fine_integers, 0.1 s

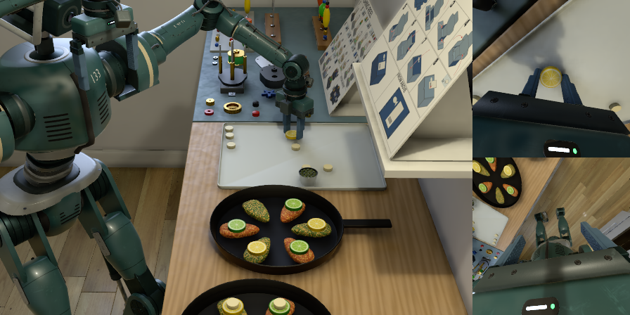R 346 -67 475, 0 0 -100, 0 -100 0, 110. L 290 620 24, 0 0 -100, 99 -10 0, 40. Base. Camera 1304 -783 1014, -56 63 -53, 75 66 -1
34601,-6668,47511,31412,2,2,11000,28972,62029,2409,23317,20996,34,4048,0,0,0

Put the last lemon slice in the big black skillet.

34599,-6685,47498,31409,1,3,11000,29456,60722,4109,23310,21020,21,3876,-21,14,-4
